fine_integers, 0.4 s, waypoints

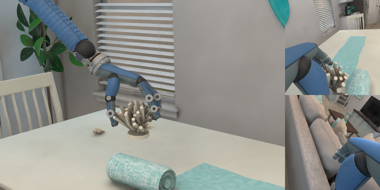R 629 104 293, 0 0 -100, 100 0 0, 154, tips 26 -17 196, 37 167 199, 7 168 200, -22 168 194. L 459 1139 222, 37 12 -92, -3 -99 -14, 122, tips 26 -8 198, 38 -161 200, 5 -151 200, -22 -152 194. Camera 2025 1189 678, -97 -1 -23, 0 100 -4
62874,10397,29344,22207,22214,-23,15360,2631,-1731,19637,3711,16702,19851,696,16783,19960,-2207,16840,19372,45889,113896,22204,-29536,780,-5703,12181,2646,-824,19809,3808,-16096,20036,541,-15094,19972,-2160,-15215,19358

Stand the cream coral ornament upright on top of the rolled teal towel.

62856,10388,29360,22204,22232,-18,15360,2630,-1731,19637,3711,16702,19851,696,16783,19960,-2207,16840,19372,55136,114241,20965,-29406,2177,-5975,10742,2682,-2904,19878,3397,-15221,20241,997,-13556,19878,-2163,-15193,19359
